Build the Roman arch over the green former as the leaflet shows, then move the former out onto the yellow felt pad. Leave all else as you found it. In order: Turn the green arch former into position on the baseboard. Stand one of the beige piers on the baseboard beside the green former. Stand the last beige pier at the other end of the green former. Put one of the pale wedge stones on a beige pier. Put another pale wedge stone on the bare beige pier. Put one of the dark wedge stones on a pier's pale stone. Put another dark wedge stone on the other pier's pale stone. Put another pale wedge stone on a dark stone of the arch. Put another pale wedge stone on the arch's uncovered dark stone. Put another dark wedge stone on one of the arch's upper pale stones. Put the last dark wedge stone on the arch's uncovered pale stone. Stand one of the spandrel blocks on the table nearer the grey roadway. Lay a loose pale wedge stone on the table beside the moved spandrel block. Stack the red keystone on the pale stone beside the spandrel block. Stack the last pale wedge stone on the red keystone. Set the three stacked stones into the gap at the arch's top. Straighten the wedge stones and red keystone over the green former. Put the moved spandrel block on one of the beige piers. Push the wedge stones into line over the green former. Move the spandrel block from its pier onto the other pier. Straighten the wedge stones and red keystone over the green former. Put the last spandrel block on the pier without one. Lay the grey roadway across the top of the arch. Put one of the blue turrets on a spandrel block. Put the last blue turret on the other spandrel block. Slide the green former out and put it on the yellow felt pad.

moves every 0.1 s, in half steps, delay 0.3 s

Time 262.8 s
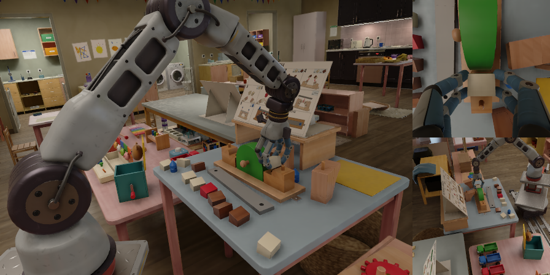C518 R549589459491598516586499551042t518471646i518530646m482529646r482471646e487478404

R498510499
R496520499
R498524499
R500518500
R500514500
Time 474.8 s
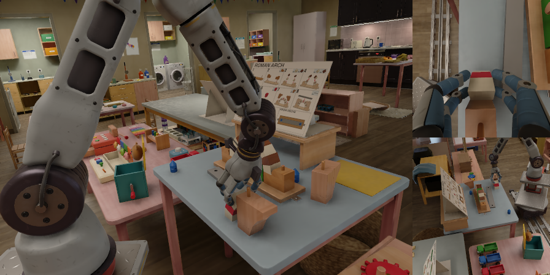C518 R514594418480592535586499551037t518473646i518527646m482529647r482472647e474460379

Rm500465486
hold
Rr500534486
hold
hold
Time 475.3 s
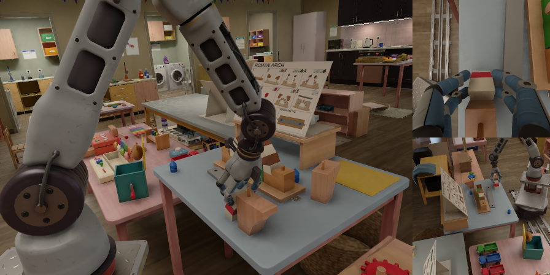C518 R514594418480592535586499551037t518473646i518527646m482529647r482472647e474460379

Rm500464485
hold
Rr500535486
hold
Rm500463485
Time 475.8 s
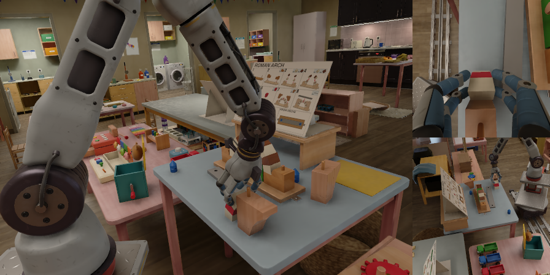C518 R514594418480592535586499551037t518473646i518527646m482529647r482472647e474460379

hold
hold
hold
Rm500463484r500536485
hold
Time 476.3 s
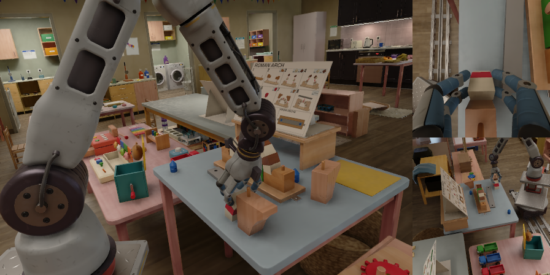C518 R514594418480592535586499551037t518473646i518527646m482529647r482472647e474460379

hold
hold
hold
hold
Rm500462484
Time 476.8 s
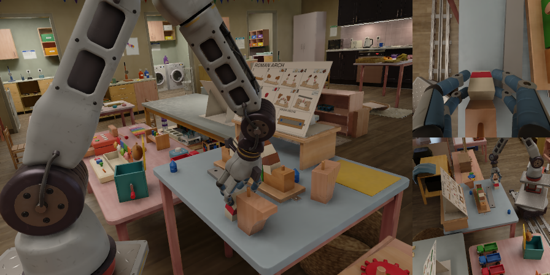C518 R514594418480592535586499551037t518473646i518527646m482529647r482472647e474460379

Rr500537484
hold
hold
hold
hold
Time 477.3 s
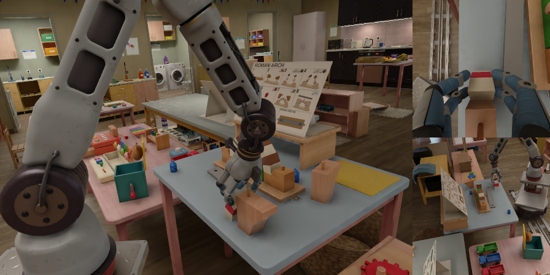C518 R514594418480592535586499551037t518473646i518527646m482529647r482472647e474460379

hold
hold
hold
hold
hold
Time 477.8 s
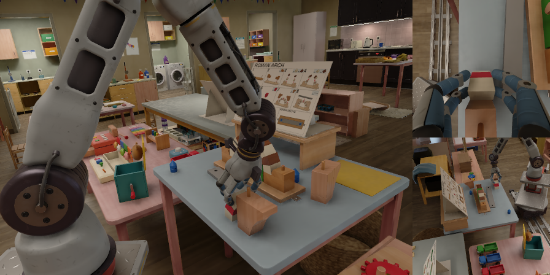C518 R514594418480592535586499551037t518473646i518527646m482529647r482472647e474460379

hold
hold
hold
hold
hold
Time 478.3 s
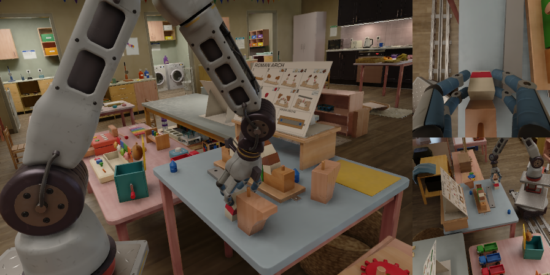C518 R514594418480592535586499551037t518473646i518527646m482529647r482472647e474460379

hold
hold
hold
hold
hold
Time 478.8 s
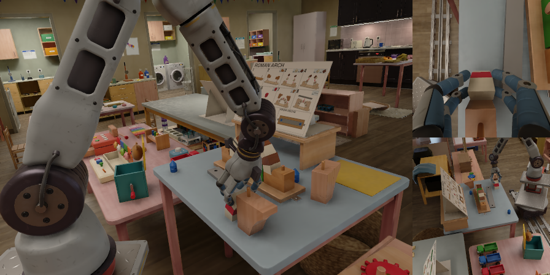C518 R514594418480592535586499551037t518473646i518527646m482529647r482472647e474460379

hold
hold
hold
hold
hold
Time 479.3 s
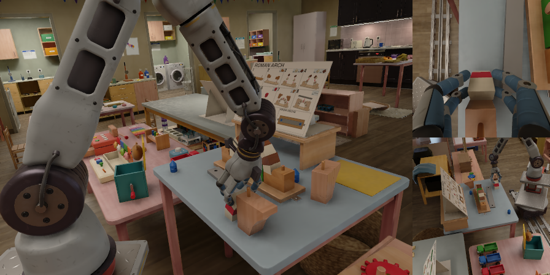C518 R514594418480592535586499551037t518473646i518527646m482529647r482472647e474460379

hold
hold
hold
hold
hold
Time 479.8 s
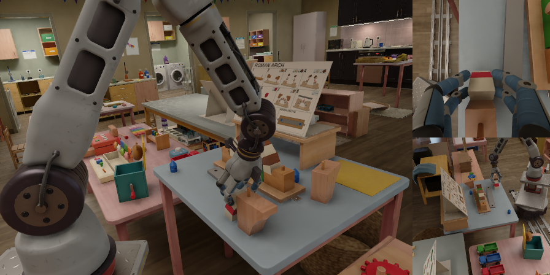C518 R514594418480592535586499551037t518473646i518527646m482529647r482472647e474460379

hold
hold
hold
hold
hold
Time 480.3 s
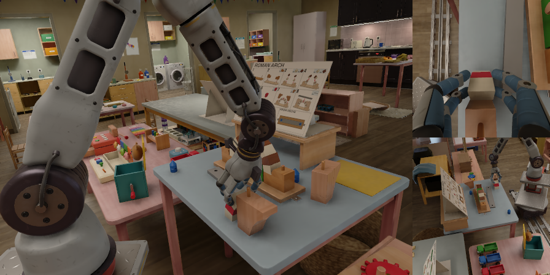C518 R514594418480592535586499551037t518473646i518527646m482529647r482472647e474460379

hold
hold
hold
Rt500497501i500503501m500464485r500535485
Rt500494500i500506500m500468486r500532486
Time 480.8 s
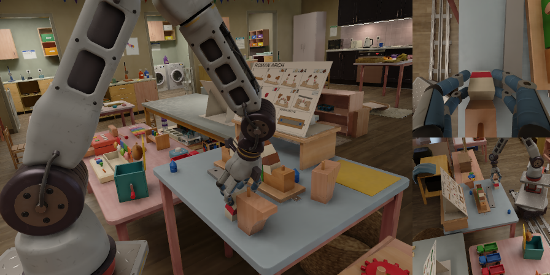C518 R514594418480592535586499551037t518473646i518527646m482529647r482472647e474460379

Rt500491500i500509500m500472488r500528488
Rt500489500i500511500m500476490r500523490
Rt500491500i500510500m500480492r500519492
Rm500482493r500517493
Rm500485495r500515495
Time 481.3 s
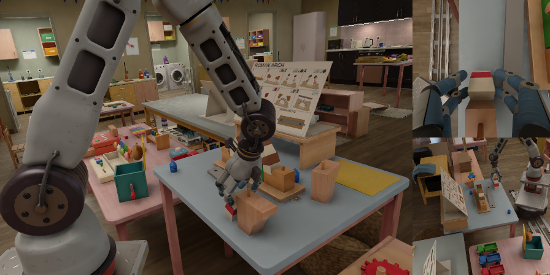C518 R514594418480592535586499551055t518464646i518535647m482529646r482471646e474460379

Rm500487496r500513496
Rm500489497r500511497
R500496500m500492498r500509498
R500484500497500497500m500494499r500507499
R499474502493500496500m500496499r500505500
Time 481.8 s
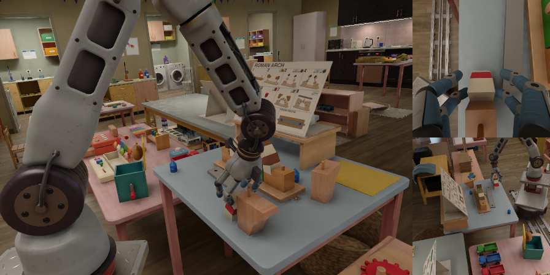C518 R514594418480592535586500551067t518459646i518541647m482529645r482470645e474460379

R497474503484500491500m500498500r500502500
R496480507475500486500m500501500r500501500
R492484512468500482500m500503501r500499501
R490488518466500481500m500504501r500496501
R490496520465500479500m500505501r500495501
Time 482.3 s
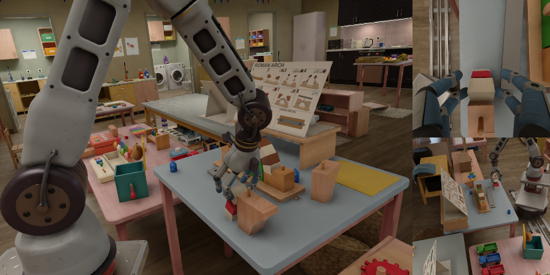C518 R513589418486596525586499551067t518459646i518542647m482531645r482469645e467456380

R489502522465502479500m500508501r500492501
R487506521467502479500r500492500
R488508519466500481500m500505500r500494500
R490510520464500481500
R490512520465500479500
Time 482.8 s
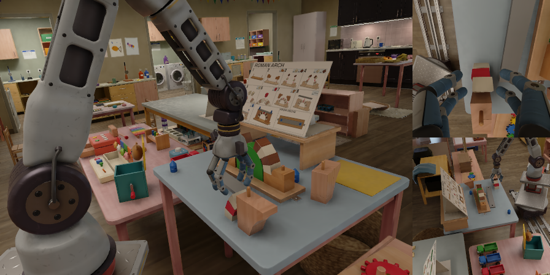C518 R511588422503600495586500551067t518459646i518542647m482539647r482462647e459455388

R490512518467500479500
R490512518467500479500
R490514518467502479500
R490516518465500479500
R491516516467500479500
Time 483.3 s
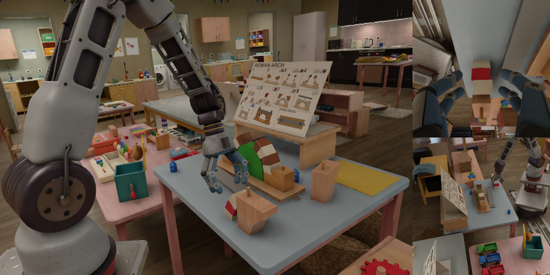C518 R508591426520592466586500551067t518459646i518542647m482541646r482459647e458460403

R491518516467500479500
R492518512467500479500
R495522511464500481500
R497522503466500481500
R500522500466500481500
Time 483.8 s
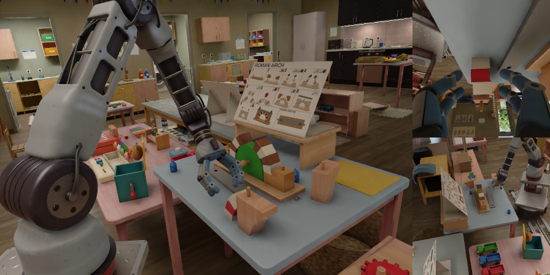C518 R506595430535572441586499551067t518459646i518542647m482541646r482459647e458471422

R502518494470500482500
R504514493476500484500
R505510489484500491500
R507508490491500495500
R505504491
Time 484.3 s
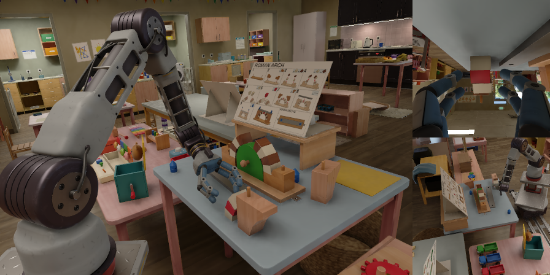C518 R507599429545546423586499551067t518459646i518542647m482541646r482459647e460486437

R502502494498500499500
R501502498498500499500
hold
R500500500
hold
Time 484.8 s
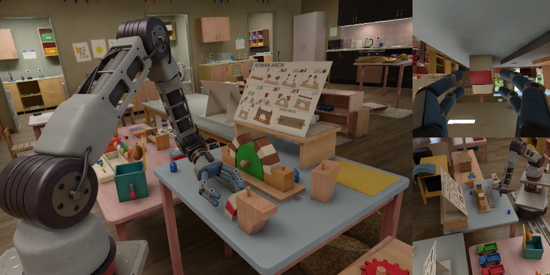C518 R508600427546542422586500551067t518459646i518542647m482541646r482459647e461489439

hold
hold
hold
hold
hold
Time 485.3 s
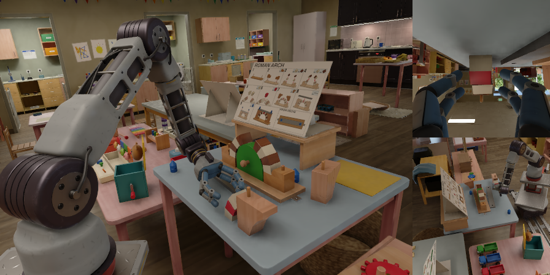C518 R508600427546542422586500551067t518459646i518542647m482541646r482459647e461489439

hold
hold
hold
hold
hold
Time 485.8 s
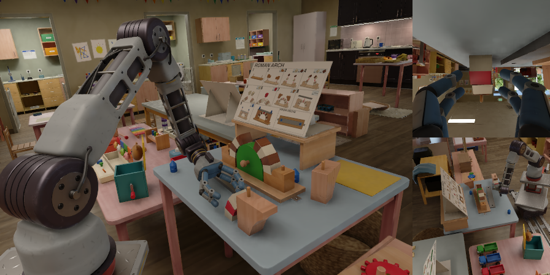C518 R508600427546542422586500551067t518459646i518542647m482541646r482459647e461489439

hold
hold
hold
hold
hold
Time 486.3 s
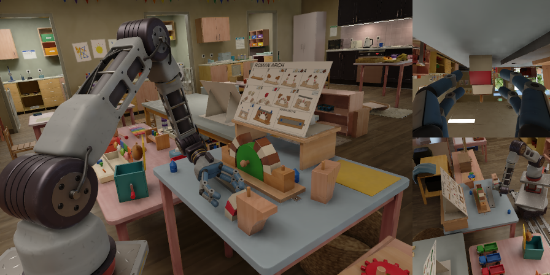C518 R508600427546542422586500551067t518459646i518542647m482541646r482459647e461489439

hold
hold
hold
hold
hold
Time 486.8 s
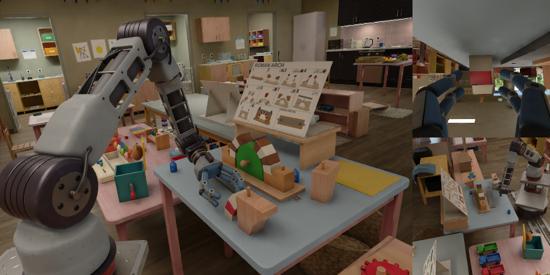C518 R508600427546542422586500551067t518459646i518542647m482541646r482459647e461489439

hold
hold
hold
R508506488499500502500t500502500i500499500m500499500r500501500
R515512477497498503500t500505500i500495500m500495500r500505500
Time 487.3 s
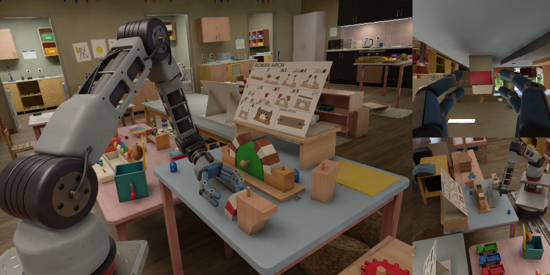C518 R508600427546542422586500551067t518459646i518542647m482541646r482459647e461489439

R520516468497498503500
R518516470t500505500i500495500m500495500r500505500
R516514474499500502500t500505500i500495500m500495500r500505500
R513510479t500505500i500495500m500495500r500505500
R508508486t500505500i500495500m500495500r500505500
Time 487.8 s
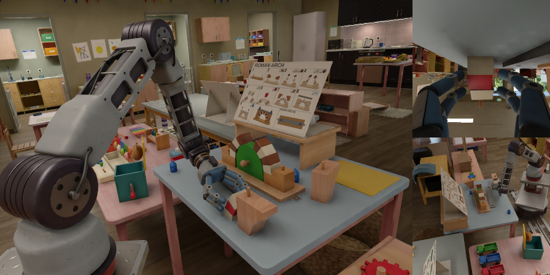C518 R511603422546542422586502551057t518464646i518537647m482537646r482463647e465490438

R505504491t500505500i500495500m500495500r500505500
Rt501500500i500495500m500495500r500505500
Rt500499500i500499500m500495500r500505500
Rt500506498i500492498m500492498r500508498
Rt500518495i500476492m500476492r500524492
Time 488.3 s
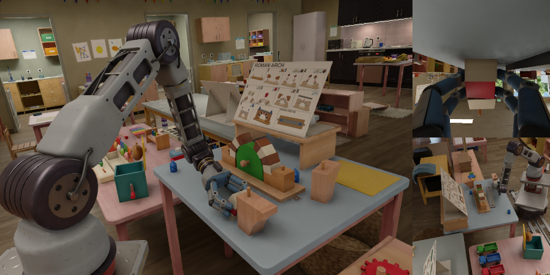C518 R513604418545542421586503551046t519469647i518531647m482531647r482469647e467490437

Rt500528490i500462484m500463484r500537484
R500498500t500529489i500460482m500460482r500540482
R500482500502498501500
R501460502507500504500
R505434510516500509500i500460482
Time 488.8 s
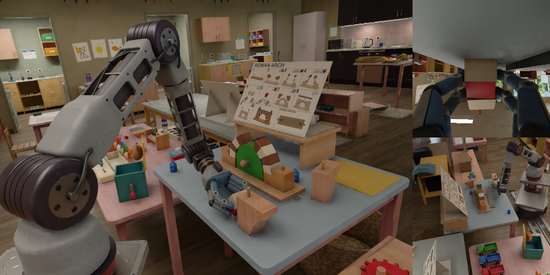C518 R513604418545542421586503551041t519472646i518529646m482529646r482471646e467490437

R510418522527500514500
R517412541532500518500
R523416555534502519500
R530426568536502519500
R532434574536500519500
